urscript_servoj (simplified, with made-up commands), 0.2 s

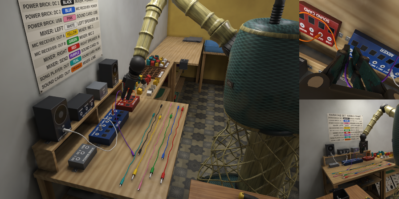R joints 133 31 21 121 -101 -45 95, 688 -291 161, 29 -23 -93, 28 95 -14, 9. Torso joints 671. Base. Camera 741 909 762, -14 -87 -46, -99 15 2
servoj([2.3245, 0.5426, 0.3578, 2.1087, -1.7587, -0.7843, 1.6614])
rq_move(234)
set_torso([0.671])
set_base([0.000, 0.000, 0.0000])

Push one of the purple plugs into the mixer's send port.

servoj([2.2715, 0.5820, 0.3775, 2.0559, -1.8324, -0.7361, 1.8083])
rq_move(244)
set_torso([0.672])
set_base([0.000, 0.000, 0.0004])
